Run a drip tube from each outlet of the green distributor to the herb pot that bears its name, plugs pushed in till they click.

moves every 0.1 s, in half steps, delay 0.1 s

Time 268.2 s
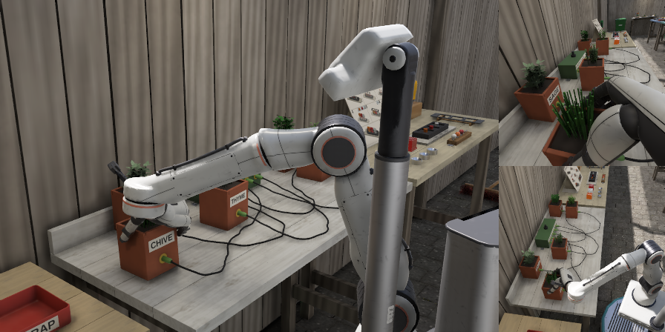C519 R437652572453574547566495575105t518498678i528624678m505624678r481625673l459625655e546577498

R507482503
R514478512
R526478524
R535478535
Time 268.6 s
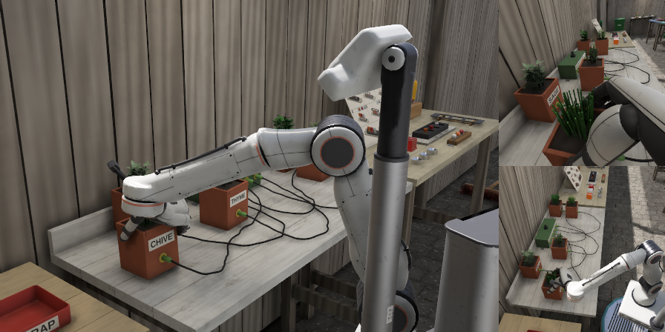C519 R437652573453575547567495574105t518498678i528624678m505624678r481624673l459625655e546577499

R537480538
R537480538
R540482539
R537482538
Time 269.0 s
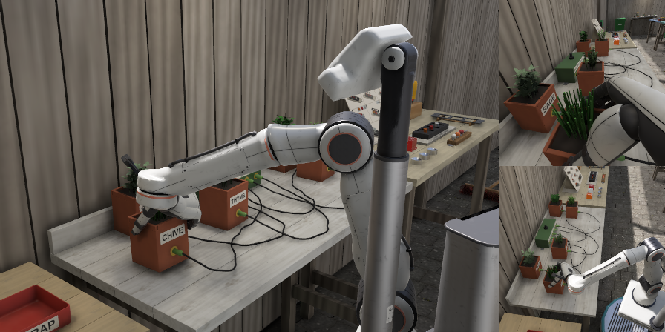C519 R444652582453575547567495575105t517498678i528624678m505624678r481625673l459625655e550576500

R536482537
R538482540
R537484538
R528490523
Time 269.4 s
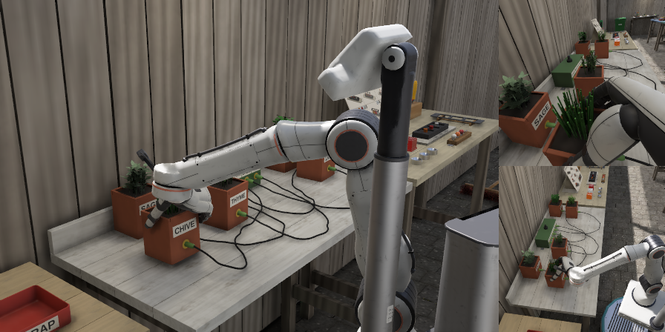C519 R450651591453575547566495575105t518498678i528624678m505624678r481625673l459625655e555575501

R513494506
R508494498
hold
hold
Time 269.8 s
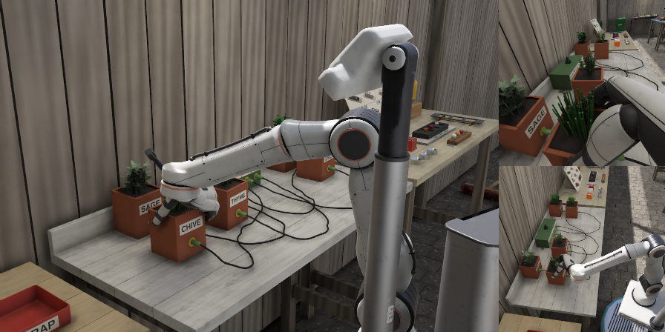C519 R453652594453575547566495575105t518498678i528624678m505624678r481625673l459625655e556574501

R505490497t504536502i501479498m501489498r501495500l502496501
R502502499t501514502i500492500m500496500r500498500l501499500
R502500499t500499500i500501500m500501500r500501500l500501500
Rm500501500r500501500
R503498498t502500501i500502501m500502500r500502500l501498501
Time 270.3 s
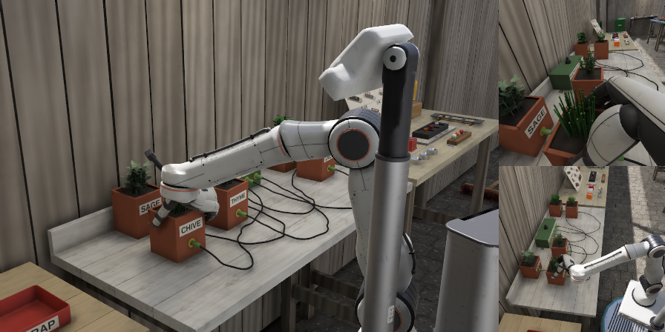C519 R453652594453574548567495574108t516496677i528625678m504625678r481625673l459626654e555575501

R509506495t501499500i500502500m500502500r500502500l501500500
R523500484494500501500t501496499i500506500m500506500r500506500l501503500
R540490469491500505500t502493498i501517499m501516499r501515500l500512496
R553474456493500504500t502491498i501513501m501518500r501515500l501516493
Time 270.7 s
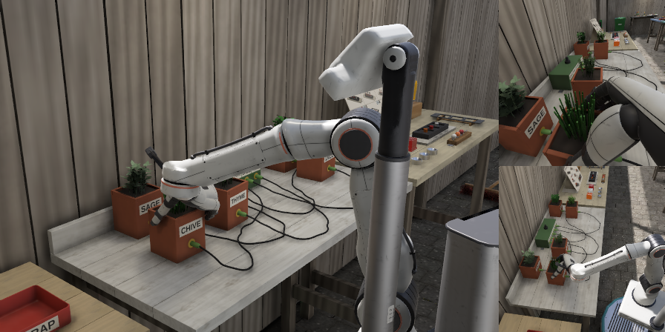C519 R455651593453575546567496575114t518493677i528629679m504629678r481629673l459628654e557574501

R560464448497500502500t502494499r501512500l501514493
R567458444i501504500m500504500r500506500
R568454443499500498500t501500500
R563436453500500496500l499504498
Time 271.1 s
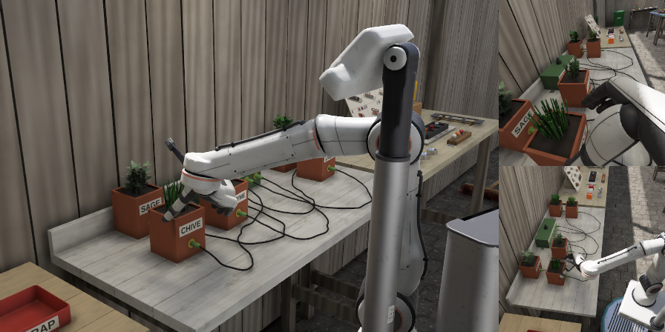C519 R467644582450575544567500575136t521484675i529643678m505646678r482646673l461641649e574572494

R555418463501500495500t500501501
R550408467503500493500t500502501
R547414470503500493500
R529446483502500496500
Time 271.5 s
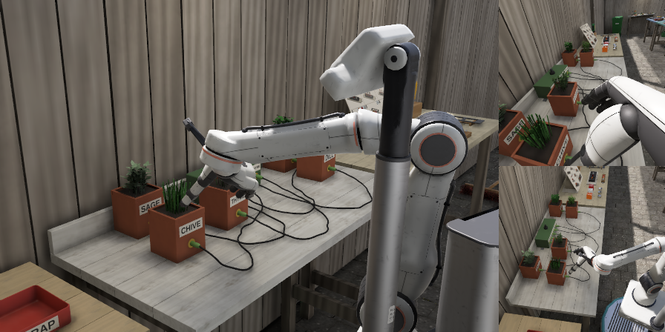C519 R479627573452575546567497575136t521486676i530645678m505646678r482647673l460645647e590574490

R511482496
hold
hold
R500500500
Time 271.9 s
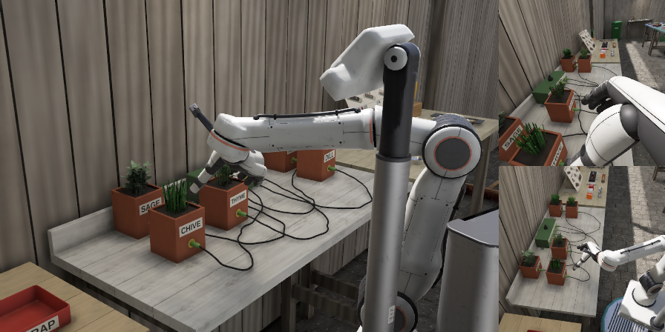C519 R483620571453575547566495575136t521487676i530645678m505646678r482647673l460645647e594575489

hold
R500500500
R498500501
hold
hold
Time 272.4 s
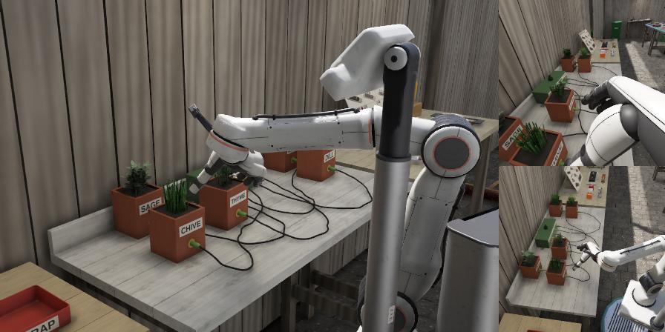C519 R483621571454575547567495574136t521487676i530645678m505646678r482647673l460645647e594574489

hold
hold
hold
hold
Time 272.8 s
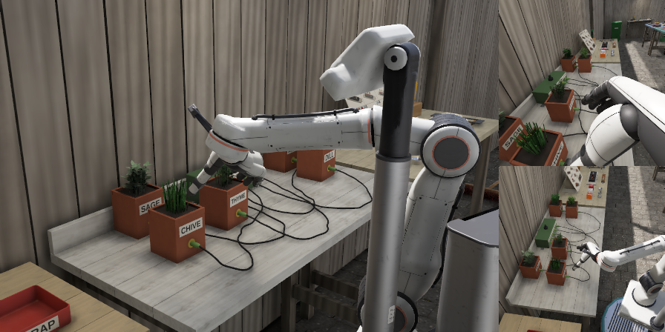C519 R483621571454575547567495574136t521487676i530645678m505646678r482647673l460645647e594574489

hold
hold
hold
hold
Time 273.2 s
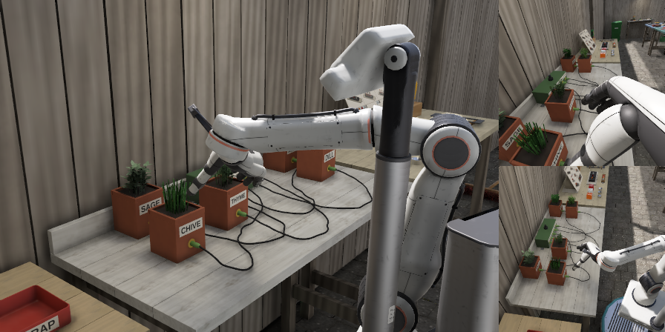C519 R483621571454575547567495574136t521487676i530645678m505646678r482647673l460645647e594574489

done
